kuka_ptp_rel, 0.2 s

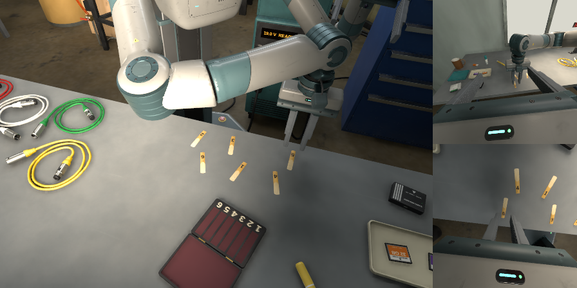R joints 76 22 -75 96 -105 101 124, 616 -74 47, 3 -3 -100, -80 -60 0, 30. L joints 35 21 2 134 -107 90 2, 567 126 278, 52 -80 -30, -82 -56 8, 128. Torso joints 653. Camera 889 -505 565, -55 38 -75, 56 83 1

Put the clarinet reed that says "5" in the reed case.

R: PTP_REL {A1 -0.21, A2 0.13, A3 -0.90, A4 -0.49, A5 0.25, A6 -1.49, A7 0.05}
